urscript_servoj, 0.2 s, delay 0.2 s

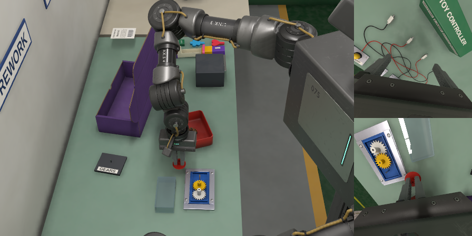R joints 88 51 -119 123 -64 -17 95, 385 -336 62, 0 0 -100, 89 -46 0, 11. L joints 53 -11 -16 57 16 -111 14, 669 96 143, 0 0 -100, 19 -98 0, 110. Torso joints 770. Camera 689 609 1240, -22 -68 -70, -94 35 -4
servoj([1.5373, 0.8930, -2.0812, 2.1400, -1.1156, -0.2971, 1.6558]) # right
rq_move(230) # right
servoj([0.9175, -0.1985, -0.2716, 0.9872, 0.2827, -1.9326, 0.2445]) # left
rq_move(0) # left
set_torso([0.770])

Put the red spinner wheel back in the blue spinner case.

servoj([1.5462, 0.7729, -2.0635, 2.3473, -1.2033, -0.3656, 2.1651]) # right
rq_move(254) # right
